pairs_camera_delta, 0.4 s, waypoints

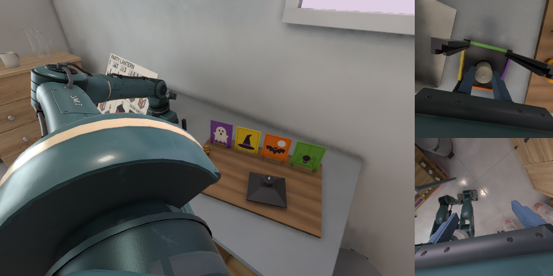R 371 327 -125, 0 80 60, 44 54 -71, 110. L -155 -8 800, 7 74 67, 79 37 -49, 34. Base. Head 64 37. Camera 1329, 0 -80 -60

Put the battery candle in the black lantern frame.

L: position x=-11 y=+8 z=-13 grip=-34 | base forward=+0 left=+0 turn_left=+0.0 | head pan=-0.1 tilt=+0.0
